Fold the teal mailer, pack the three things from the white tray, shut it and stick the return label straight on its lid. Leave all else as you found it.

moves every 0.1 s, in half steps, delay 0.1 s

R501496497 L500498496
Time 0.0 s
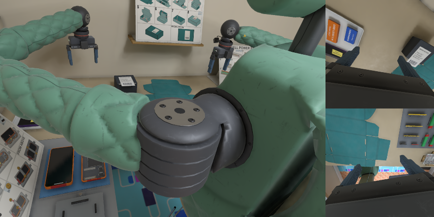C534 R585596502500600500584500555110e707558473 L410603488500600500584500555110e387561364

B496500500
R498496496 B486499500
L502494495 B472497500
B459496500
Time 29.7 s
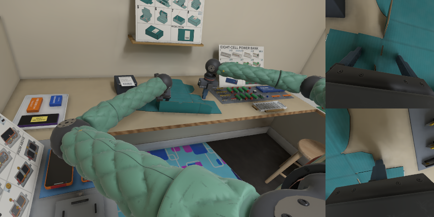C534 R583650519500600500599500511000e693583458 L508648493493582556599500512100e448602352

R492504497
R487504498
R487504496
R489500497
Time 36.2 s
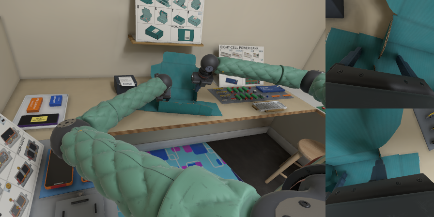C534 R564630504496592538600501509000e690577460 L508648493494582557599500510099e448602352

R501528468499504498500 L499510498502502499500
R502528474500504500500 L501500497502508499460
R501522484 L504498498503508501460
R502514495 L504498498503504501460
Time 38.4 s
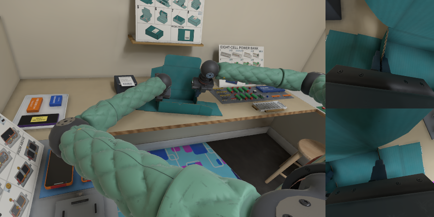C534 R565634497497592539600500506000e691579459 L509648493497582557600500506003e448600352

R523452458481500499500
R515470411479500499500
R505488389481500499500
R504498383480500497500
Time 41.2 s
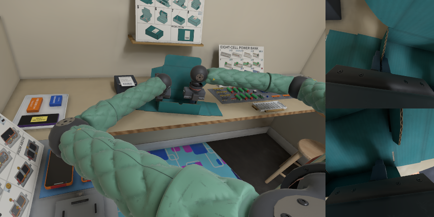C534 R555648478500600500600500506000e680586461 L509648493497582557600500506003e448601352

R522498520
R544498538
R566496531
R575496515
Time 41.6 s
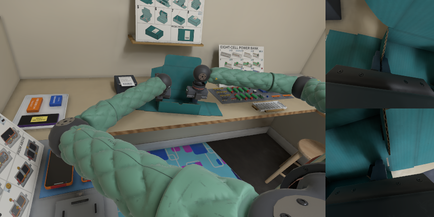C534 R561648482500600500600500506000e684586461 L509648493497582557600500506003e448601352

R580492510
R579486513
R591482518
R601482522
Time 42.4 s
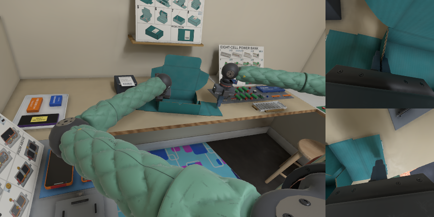C534 R601644492500600500600500506000e717577447 L509648493497582557600500506003e448601352

R522516511 L498520496
R507506505
R498498501
hold
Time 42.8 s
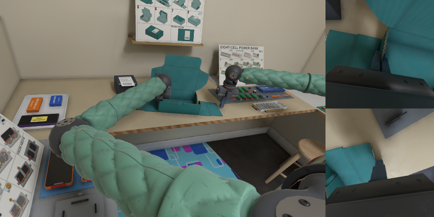C534 R605647495500600500600500506000e720575445 L509648493497582557600500506003e448601352

hold
R501506481
R502514465
R501516472
R498512488
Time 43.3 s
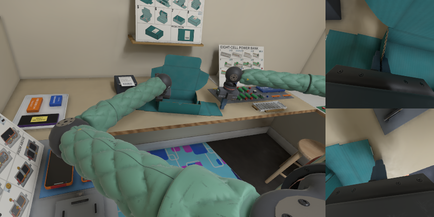C534 R606648492500600500600500506000e722576444 L509648493497582557600500506003e448601352

R494506497
R492502497
R490502498
R489500497
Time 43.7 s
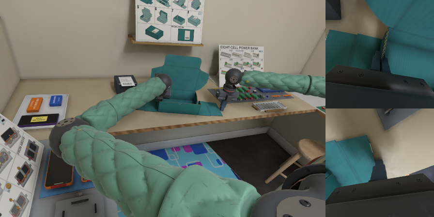C534 R605650490500600500600500506000e721576445 L509648493497582557600500506003e448601352

R490496498
R495488498499498503500
R492480497499498512500
R492476497499500521500
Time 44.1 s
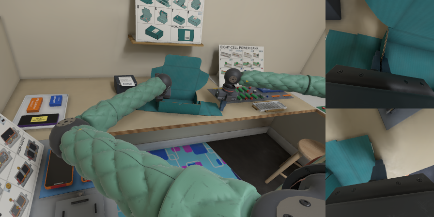C534 R605650490500600500600500506000e721576445 L509648493497582557600500506003e448601352

R491474496500500525500
R489470497499500528500
R483466498499500528500
R478464498499500528500
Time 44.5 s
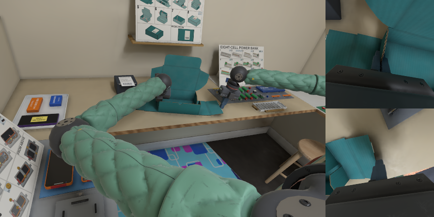C534 R604646490487599499599513506000e727574441 L509648493497582557600500506003e448601352

R469464496498500526500
R460466496500500525500
R450474495500500527500
R445482495499500528500
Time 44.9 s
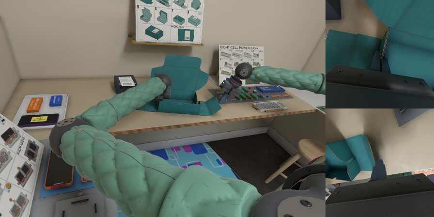C534 R598638490466594498594534506000e730573438 L509648493497582557600500506003e448601352

R453504495499500521500
R471526497
R487542498500500491500
R498548496500500475500
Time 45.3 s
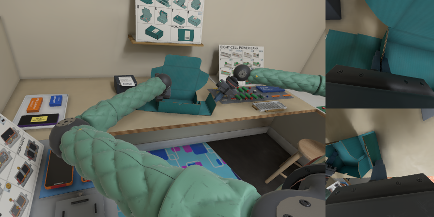C534 R589639489454589498589546506000e729575439 L509648493497582557600500506003e448601352

R501542497502500465500e448516534
R499534498503500462500e439514539
R499524498504500464500e436514538
R496514497501500468500e445512533
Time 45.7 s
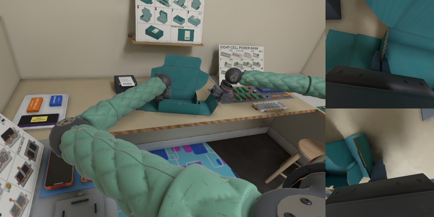C534 R589648489474597498596526506000e720578445 L509648493497582557600500506003e448601352

R492504497501500479500
R487502498
R485500497
R483500498
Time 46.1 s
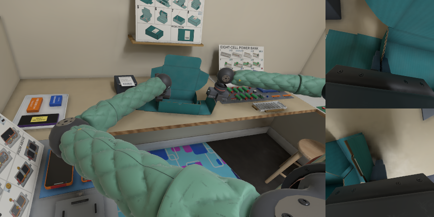C534 R588650489489599499599511506000e713579449 L509648493497582557600500506003e448601352

R485498497501500506500
R489494497499500516500
R489488497500500525500
R489480497499500532500
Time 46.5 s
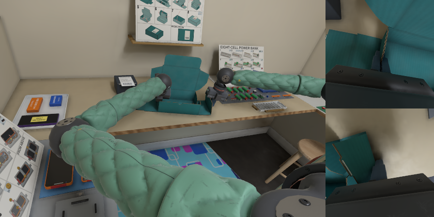C534 R586650489484599499599516506000e713580449 L509648493497582557600500506003e448601352

R485472497498500535500
R480468497499498537510
R476466497500498538509
R470468495498500539530
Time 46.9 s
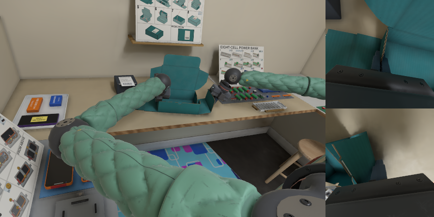C534 R584646489461592497592539506000e722579444 L509648493498582557600498506003e447601351

R468476494498500539500
R474486498499500537500
R486490498500500525500
hold
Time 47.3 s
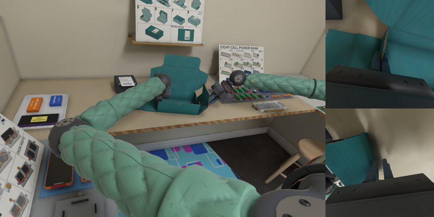C534 R578641489438578496578562505029e727579440 L508648493496582557600500507003e447601352

hold
hold
hold
R476488497502504504504
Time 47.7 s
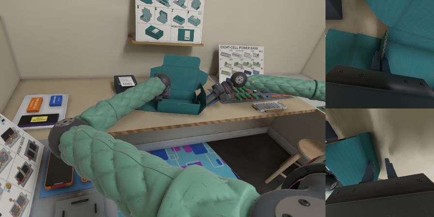C534 R578641489435575496575566505030e728580439 L508648493497582556600500506003e447601352

R457476495506508508500
R461462495513512504500
R473452496518516500505
R461466494520516494500
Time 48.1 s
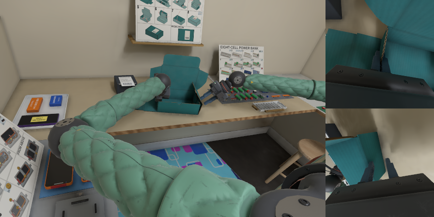C534 R573638488432574501574567504033e726580440 L508648493497582556600499506003e447601351

R444494493519514488500
R450508495520514483500e440522536
R470512498521516480500e446516530
R487516498523514475500e453512527
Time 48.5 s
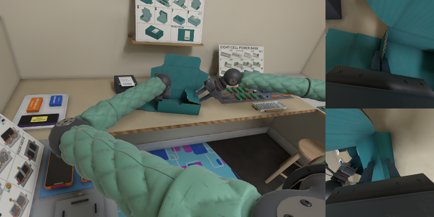C534 R563633488440577521579561505038e718582445 L509648493497583556600500506003e448601352

R494520497521512471496e449518527
R494524501520510469500
R495528507519508467495
R496528513519506467500
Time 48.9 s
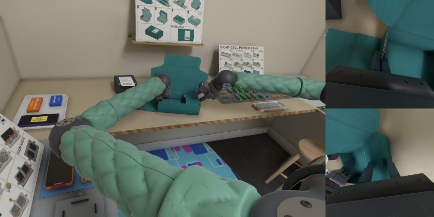C534 R562635488459582539590543506037e710583450 L509648493497582556600500506003e448601352

R493528517519506467500
R492532520520504469500
R495528516520502469500
R495528516518502470500
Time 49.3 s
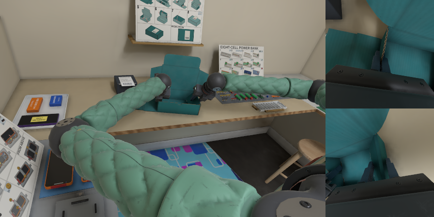C534 R562640491481583553598519506035e698586455 L509648493496583556600500506003e448601352

R497526515517502473490
R501516511512500485500
R509508504504500495490
R513500500500500500490
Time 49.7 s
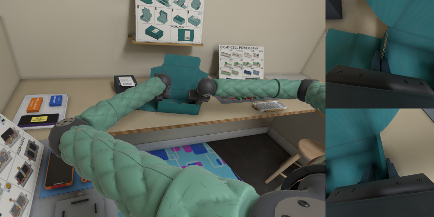C534 R561644494496578562600501506034e689588458 L508648493496583556600500507003e448601352

R509500500500500500490
R509496500500500500475
R504494498
hold
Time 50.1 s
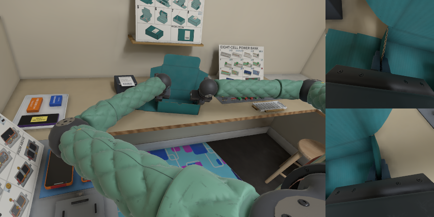C534 R564644494496578563600500506009e692587458 L508648493496583556600500507003e448601352

hold
R499496498
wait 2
R497502499500498500509
R497508499
R497514499
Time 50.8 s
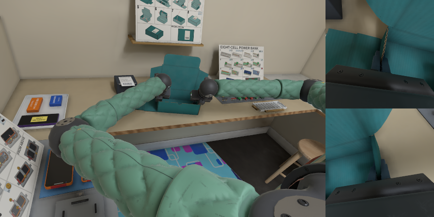C534 R565644494496578563600500506008e692587458 L508648493496583556600500507003e448601352

R497520499
R497524499
R497528499500500500510
R499532498502500495500
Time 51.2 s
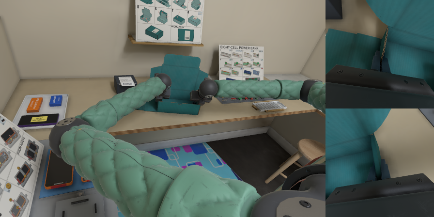C534 R564645494496578562600500506018e691588458 L508648493496583556600500507003e448601352

R502534499503500489500
R503536501506500486500
R501536502508502485500
R501536502
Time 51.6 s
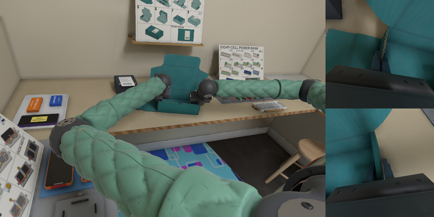C534 R565646494499580560600495508020e690588458 L508648493496583556600500507003e448601352

L504516498503502501521
R502528504512506496500 L499506498
R500520504512506501493 L494490497
R499512503512506505500 L494460489
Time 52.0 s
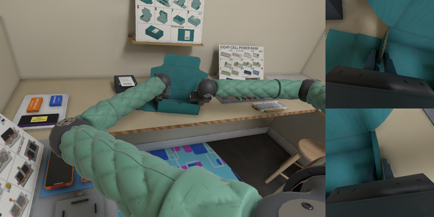C534 R564647493499581559600495509019e690588458 L508648493496583556600500506024e448601352

R500506504511506508500 L493428483e482472491
R502506504512506505500 L492408477e478458493
R502506504512502501493 L488408477499500498500e478456493
R501508502 L464438483486500498500
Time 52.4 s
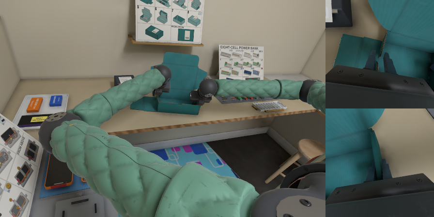C534 R564646494495580559600501507011e692588457 L506634489496582557600500506024e444595350

L440474489470500498477
L423494495462500497500
L417502496462500497500
L414502495461500498500
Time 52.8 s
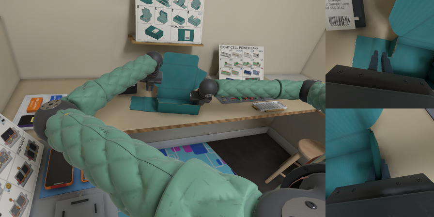C534 R564646494496580560600500507010e692588457 L493629488498592538600500506000e442586351

L418502493461500498500
L420506494461500498500
L431518493465500498500e537482546
L443538494473500500500
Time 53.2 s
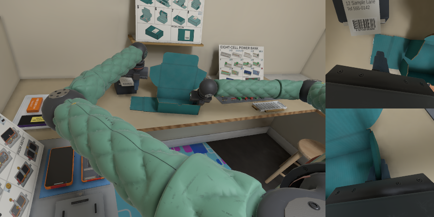C534 R564646494496580560600500507009e692588457 L476631487500599510600499506000e445581357

L457558495485500501500
L477574494494500501500
L493568495
L501542497
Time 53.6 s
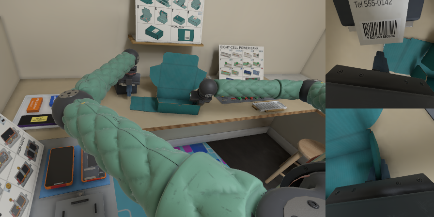C534 R564646494496580560600500507009e692587457 L468643486500600500600500506000e449583361

R501508502509502500500 L500512500
hold
L499498498
hold
R501510502
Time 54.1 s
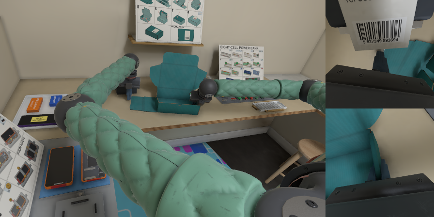C534 R564646494496580560600500507009e692587457 L468647487500600500600500506000e450586361

hold
hold
hold
L500498496
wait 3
R501514502510498497504
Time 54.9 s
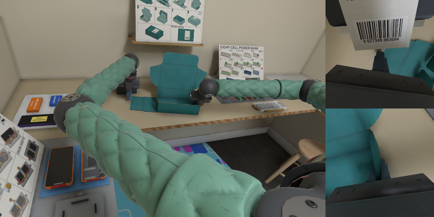C534 R564646494496580560600500507009e692587457 L468647486500600500600500506000e450586360

R501520502511498494500
R503526501511498490500 L499498498
R504532503510500488500
R504536503508500489500
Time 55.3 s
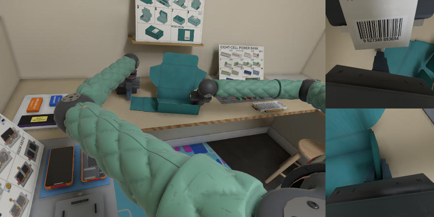C534 R564646494497580560600497508013e691587458 L468647486500600500600500506000e450586361

R505540502509502491500
R505540502
hold
hold
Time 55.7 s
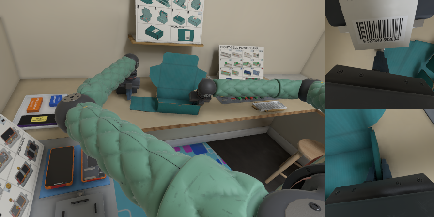C534 R564647494498581559599495510014e690587458 L468647486500600500600500506000e450586361

hold
R505524504513504495497
R506514503512504498500
R506512503
R507514505
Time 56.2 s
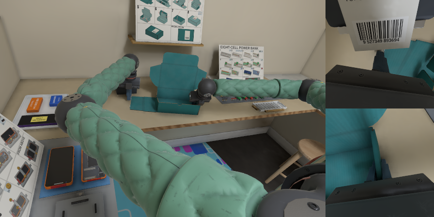C534 R564647494498581558599495510012e690587458 L468648486500600500600500506000e450586361

R507520505513502495500
R509526504514502493500
R509532504
R509538504512502494500
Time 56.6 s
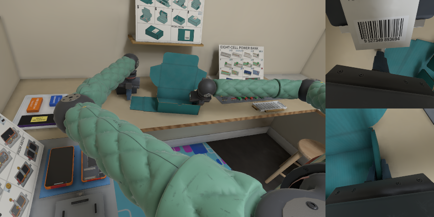C534 R564647494499581559599495510012e690587458 L468647486500600500600500506000e450586361

R509540504
hold
hold
R506524503512504501500
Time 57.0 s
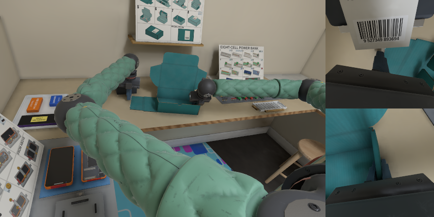C534 R564647494499581559599494510012e690587458 L468647486500600500600500506000e450586361

R502510504512506505495
R502498504513504507500
R499492503513502507500
R501492502
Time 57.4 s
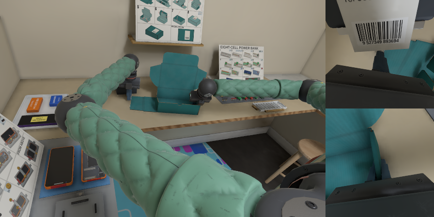C534 R564646494497581559600498508010e692588458 L468648487500600500600500506000e450586361

hold
R499504498
R499516498
R499526498
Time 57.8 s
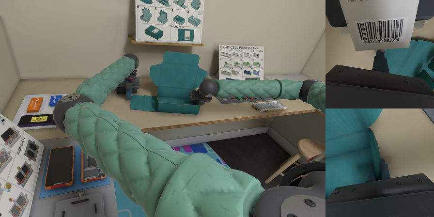C534 R564645494495579561600500507009e692587457 L468647486500600500600500506000e450586360

R502534499
R501538497
R501542497
hold
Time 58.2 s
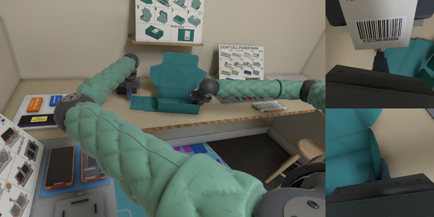C534 R564646495495581559600500507009e692588457 L468647486500600500600500506000e450586361

hold
hold
hold
R502538499512500496504
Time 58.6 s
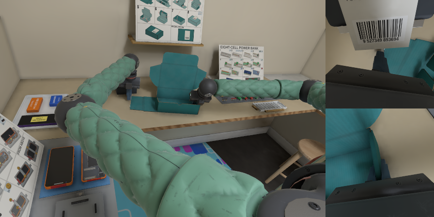C534 R564647495496581559600500507009e691588457 L468647486500600500600500506000e450586361

R502540504511498492506
R502540504512498489500
R505536504514500488500
hold
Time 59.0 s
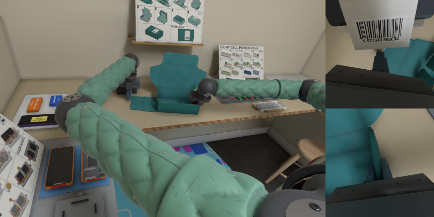C534 R564647494498582558600497509015e690588458 L468647486500600500600500506000e450586361

R503536505
R503536505516502496500
hold
hold
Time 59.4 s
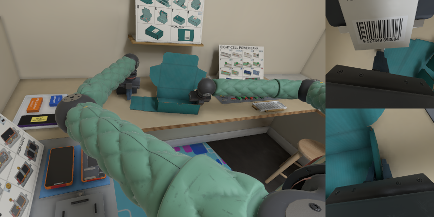C534 R564647494499582557599494510015e690588458 L468647486500600500600500506000e450586361

hold
hold
R503540505517502493500
R503542505
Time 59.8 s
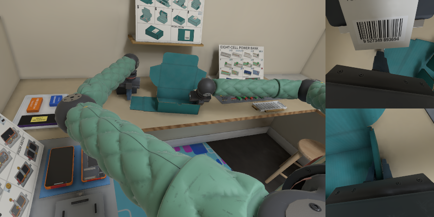C534 R564647494499582557599494510015e690588458 L468647486500600500600500506000e450586361

R503544505517502493500
R503542505
R501536506
R501528506517502498500
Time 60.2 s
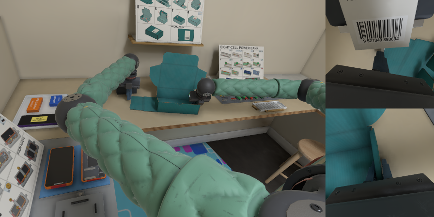C534 R564647494501582557599492510015e689587458 L468647486500600500600500506000e451586361

hold
R501528506
R501528506517504498500
hold
